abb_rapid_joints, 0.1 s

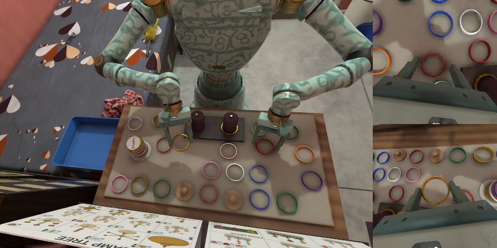R joints 74 41 -75 118 62 -90 -92, 558 -120 109, 62 17 -77, 26 -96 -1, 68. L joints 67 51 -74 118 72 -87 -103, 515 199 43, 41 -11 -90, -26 -97 0, 78. Torso joints 244. Base. Camera 829 23 785, -45 -17 -88, -13 98 -12
T_ROB_R: MoveAbsJ [74.1,40.8,-75.4,118.4,61.8,-89.6,-92.1], vmax, fine, tool0;
T_ROB_R: g_MoveTo 67.6;
T_ROB_L: MoveAbsJ [67.1,51.4,-73.6,118.1,71.7,-86.9,-103.0], vmax, fine, tool0;
T_ROB_L: g_MoveTo 77.7;
Set_torso [243.9];
Set_base [0.0,0.0,0.0];

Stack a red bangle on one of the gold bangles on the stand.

T_ROB_R: MoveAbsJ [76.5,39.0,-76.0,127.3,67.3,-102.0,-79.8], vmax, fine, tool0;
T_ROB_R: g_MoveTo 62.7;
Set_base [0.1,0.2,0.0];
